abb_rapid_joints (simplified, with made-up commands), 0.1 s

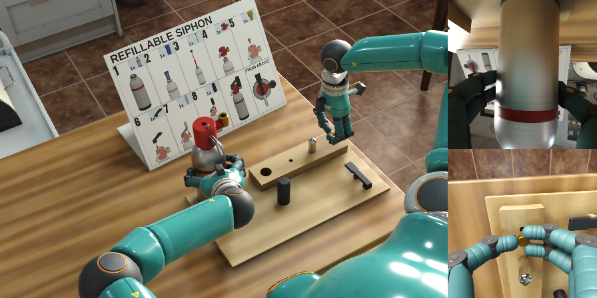R joints 87 96 -96 89 -75 67 27, 422 -527 896, -1 0 -100, -94 34 1, 4, tips 0 -13 129, 12 8 130, -12 9 131. L joints 101 13 -92 87 18 -56 7, 537 -232 959, 74 -51 -44, 56 83 -1, 64, tips 0 46 145, 12 -35 146, -12 -35 146. Torso joints 469. Base. Camera -118 390 1916, 50 -50 -71, -75 -66 -6
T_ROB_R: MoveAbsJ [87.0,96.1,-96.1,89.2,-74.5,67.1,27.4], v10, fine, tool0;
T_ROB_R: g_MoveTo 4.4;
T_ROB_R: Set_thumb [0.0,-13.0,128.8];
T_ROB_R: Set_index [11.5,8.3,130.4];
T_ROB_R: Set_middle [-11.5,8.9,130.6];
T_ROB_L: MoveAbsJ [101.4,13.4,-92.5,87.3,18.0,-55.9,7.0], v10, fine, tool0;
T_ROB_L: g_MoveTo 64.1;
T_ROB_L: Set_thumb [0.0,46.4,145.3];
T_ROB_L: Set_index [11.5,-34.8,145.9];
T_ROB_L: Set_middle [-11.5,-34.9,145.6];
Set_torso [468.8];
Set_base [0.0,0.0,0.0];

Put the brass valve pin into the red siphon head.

T_ROB_R: MoveAbsJ [86.9,96.0,-96.1,89.1,-74.5,67.1,27.4], v10, fine, tool0;
T_ROB_R: g_MoveTo 0.5;
T_ROB_R: Set_thumb [0.0,-11.8,128.6];
T_ROB_R: Set_index [11.5,6.3,129.4];
T_ROB_R: Set_middle [-11.5,5.9,128.6];
T_ROB_L: MoveAbsJ [101.3,13.4,-92.4,87.4,17.9,-55.8,7.1], v10, fine, tool0;
T_ROB_L: g_MoveTo 49.1;
T_ROB_L: Set_thumb [0.0,7.2,136.2];
T_ROB_L: Set_index [11.5,-5.6,137.7];
T_ROB_L: Set_middle [-11.5,-5.7,137.5];
Set_base [-0.2,0.1,0.0];
